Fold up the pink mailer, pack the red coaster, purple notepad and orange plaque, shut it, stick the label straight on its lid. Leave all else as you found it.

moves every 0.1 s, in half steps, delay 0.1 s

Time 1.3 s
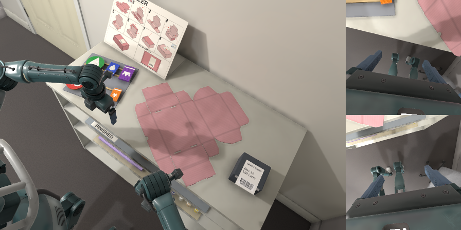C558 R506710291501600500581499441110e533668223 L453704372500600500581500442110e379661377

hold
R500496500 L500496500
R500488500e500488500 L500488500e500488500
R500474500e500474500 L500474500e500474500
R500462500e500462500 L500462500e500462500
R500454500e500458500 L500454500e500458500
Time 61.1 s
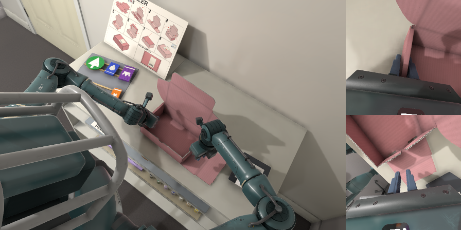C558 R551724338500600500587500549012e574648272 L504738393539579547577500437016e416669390

R530508468500536500500e511494462
R531508472500538500500
R529512476498538500500
R526512483498536500500
R527514489500536500500
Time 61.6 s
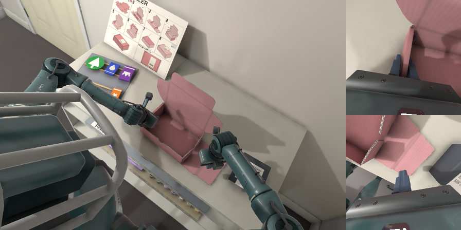C558 R559727330500600500599500515000e577648262 L504738393539579547577500437016e416669390

R527516491500536500500
R525518493500538500500
R524516495500538498500
R526516495498538498500
R526516495498536500500e501500494
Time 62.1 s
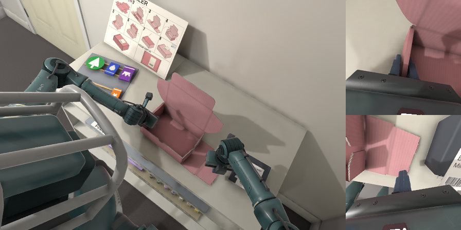C558 R565731327500600500598500479000e578651258 L504738393539579547577500437016e416669390

R526516495500536500500
R526516495500536500500
R524518495500536500500
R524520497500536500500
R522526497500530500500
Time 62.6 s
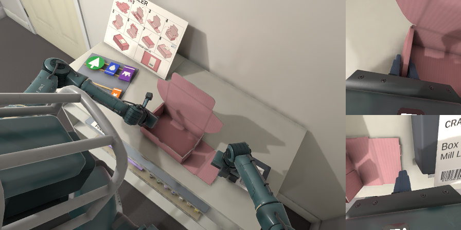C558 R572735325500600500585500447000e578652257 L504738393539579547577500437016e416670390

R516534498500520500500
R510540501500510500500
R504538503
R500522504
R500512502
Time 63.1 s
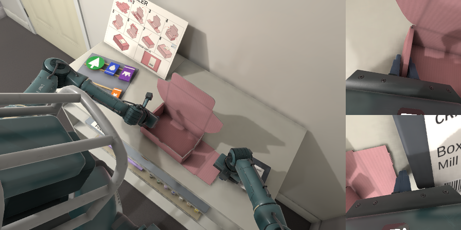C558 R575743324500600500577500436000e577657257 L504738393539579547577500437016e416670390

R500512502500500500500
hold
hold
R493508509
R488506514
R484506518
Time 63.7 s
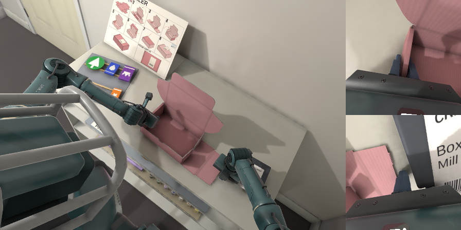C558 R575743324501600500577499436000e577657257 L504738393539579547577500437016e416670390

R486504514
R489494509e499494508
R493484507503498506500e502486498
R491474509510498513500
R487468512517500520500
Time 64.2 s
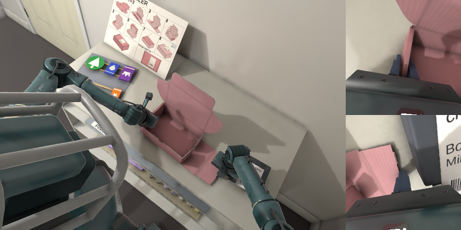C558 R573740327498600501577502436000e577655257 L504738393539579547577500437016e416669390

R484470514519500526500
R480474519522498528500
R477478523521498526500
R473482530519500522500
R470490536512500515500
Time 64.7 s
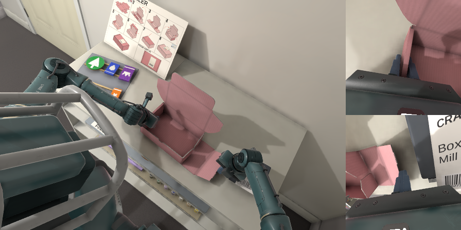C558 R571734329480597516574526438000e578656250 L504738393539579547578500437016e416669390

R470492538507500505540
R476480535507502493540
R482468531510502483540
R480458531509504475540e501468512
R472454536508504471540e499462526
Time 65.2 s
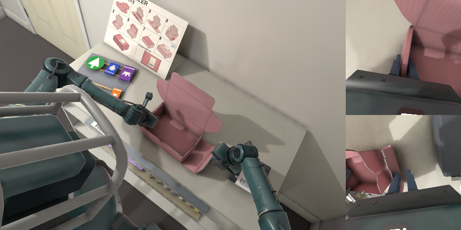C558 R564728337480595525574531440022e578655252 L504738393539579547578500437016e416669390

R463458541506504467539
R457466546506506467500
R454480550506506467500
R454496550504504465500
R458512548506504467500
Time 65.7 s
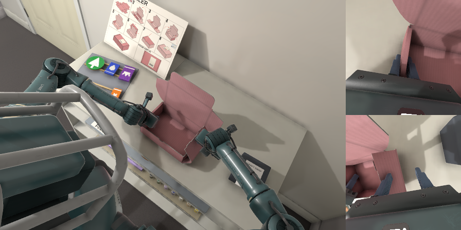C558 R554718348510594532578513438067e576647264 L504738393538579548578500437017e416669390

R463526543508504471500
R476538533513504476500
R489542524518502480500e482528533
R498542512518500484500e490528515
R505542505516500486460e495532505
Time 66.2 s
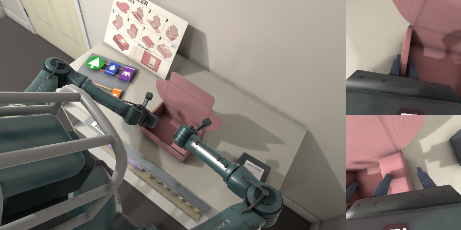C558 R545724358534585540577500436070e570651281 L504738393538579548578500437017e416669390

R508542501511500491460e498526500
R508540499504500498460e498524498
R508534497498500500460e498520498
R509526495498500500461e500514496
R511520493e501506496
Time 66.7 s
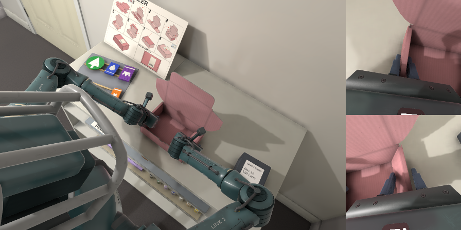C558 R546734358539579548577500436039e568658281 L504738393538579548578500437017e416669390

R511516493e503504494
R515516490
R515516490
R509512495494504499497
R509506495496504499500
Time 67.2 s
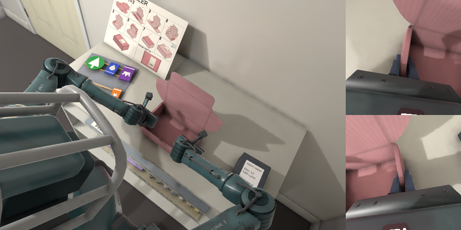C558 R547735357538578549578501438010e569659279 L504738393538579548578500437017e416669390

R509502495
R510498497
hold
hold
hold
R508506499
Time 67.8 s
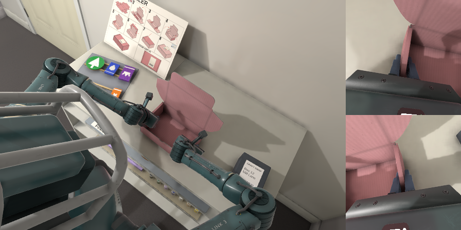C558 R547735357538578549578501437009e570659279 L504738393539579547578500437016e416669390

R508514499
R508524499
R508538499
R508550499
R508556497496504500508
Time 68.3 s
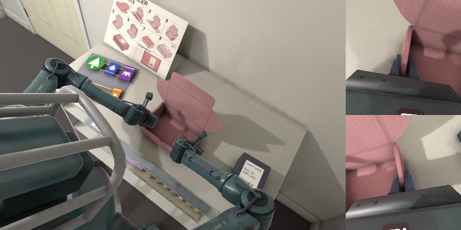C558 R548736357539578549578500438010e569660279 L504738393539579548578500437016e417669390

R508550497
hold
hold
R510536499
hold
hold
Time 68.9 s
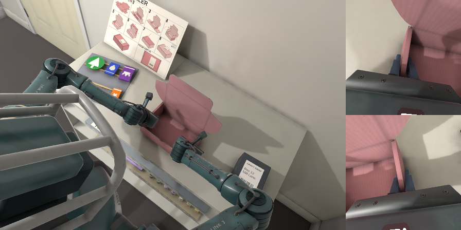C558 R547739357537580547578500437010e569661280 L504738393539579548578500437016e417670390

R506536501503502496510
R504536503503502496506e491518509
hold
R504532503
R504524503
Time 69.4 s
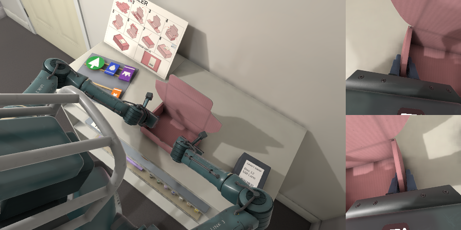C558 R547739357537580547578501437016e569660280 L504738393539579548578500437016e417669390

R504512503503502494506 L498514502502500500506
R507492509 L499496506502498498500
R509472511501500496500 L501472510502498498500e499482504
R504448503493498505500 L499446504493498505500e499458510
R493434493480500517500 L493434491480500517500
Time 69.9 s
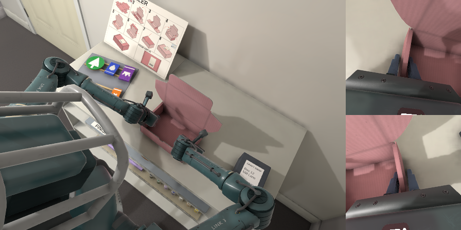C558 R548735358537581545578499438022e570656280 L504734394537580547578500438022e416665391

R489436489474500521500e506442497 L490438485472500522500
R489450491472500522500e500454504 L492452487472500522500
R493470495476500519500e497472508 L497470492476502519500e508482503
R494488501480500517500 L501488496480502517500e520490499
R496494502482500514500 L504496498482500514500e522490499
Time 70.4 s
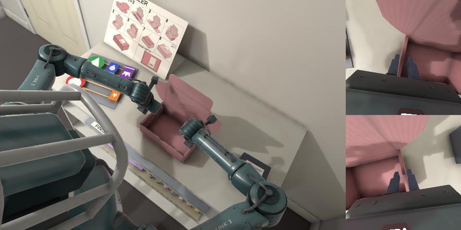C558 R546722355522594527578500438022e570646280 L502721391523593528578500438022e418657393

R498498502484500514478 L504496500483500512478
R498504502 L502504500491500507500
R498510502496500502500 L502510500
R498516500 L500518500
R500520500 L500520500
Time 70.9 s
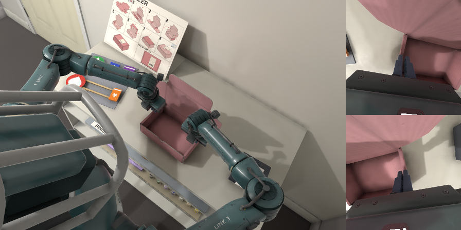C558 R546722356513598516578500438000e569647283 L503722391514597517578500438000e422656392

R500522500 L500522500
R500524500 L502524500
R502530500 L500528500
R502536500 L500534500498500502500
R502538500 L500536500
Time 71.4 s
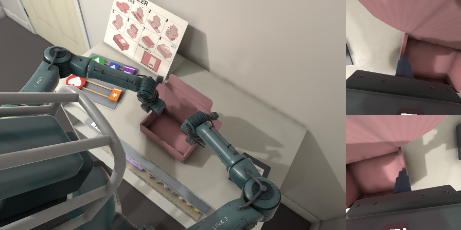C558 R546725356513598517578500438000e568649283 L503724391515597519578500438000e422657392

hold
R502530500 L500528500
R502522500 L500520500
R502520500 L500518500
hold
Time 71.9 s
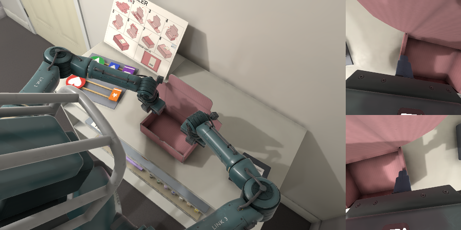C558 R546725356513598516578500438000e568649283 L503724391514597518578500438000e423658392

R502520500500500500500
hold
hold
R504494501498498502500 L493490505498500500540
R508468501498492500528 L481468510498498500540
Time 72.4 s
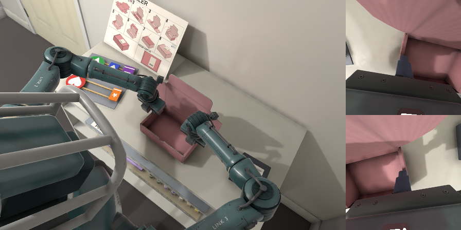C558 R546724356513598516578500438000e568649283 L503724391514597518578500438000e423658392

R514452500498480500500e506470487 L449464527500494500540e446474507
R518454496496468500500e508468483 L416478539500490500540e414480505
R522466495496464500500 L401494547500488500540e401490498
R524474497496464499500 L399498549500488500540e404488492
R522474495494464499500 L401496549500488500540
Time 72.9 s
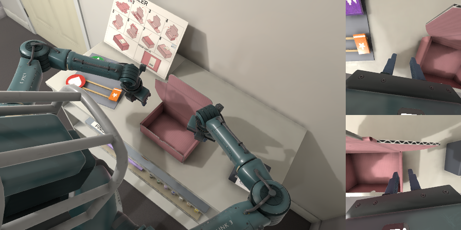C558 R550714356509598515591498459028e570643280 L484718400513597519583500444042e405653393

R521474493494464501500 L401496547500488500540
R524474495494462501500 L399498549500488500540
R522476495494462499500 L401498547498488500540
R522474495496464499500 L399498547498488500535
R523474493496464500500 L399498549500488500500
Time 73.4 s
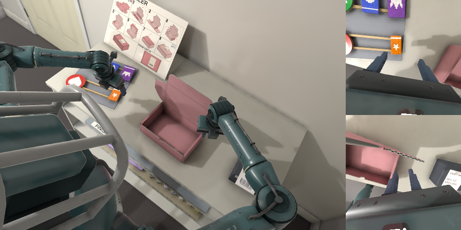C558 R556707354505599512600496493028e572641276 L456717413511598519589499454087e380651387

R523474493494464501500 L401498549502488502500
R524474495494464499500e500488498 L401500547500488502500
R522474495496462499500e500482496 L399510547500488500500
R521474493496462499500e500486498 L401518547500488500500
R523474493494464501500 L403526544500486500500
